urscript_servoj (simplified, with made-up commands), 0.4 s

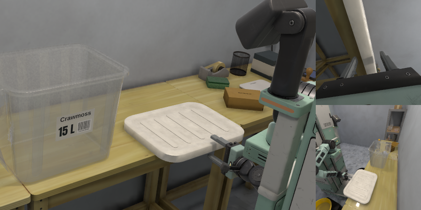R joints 83 98 18 124 -68 -86 45, 567 -319 909, 99 -16 -1, 1 0 100, 66. Torso joints 842. Camera -140 855 1684, 58 -69 -43, -73 -68 12
servoj([1.4478, 1.7057, 0.3158, 2.1671, -1.1783, -1.4989, 0.7778])
rq_move(102)
set_torso([0.842])

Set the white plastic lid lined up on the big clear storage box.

servoj([1.4454, 1.8636, 0.3387, 1.9342, -1.4250, -1.6591, 0.8461])
rq_move(113)
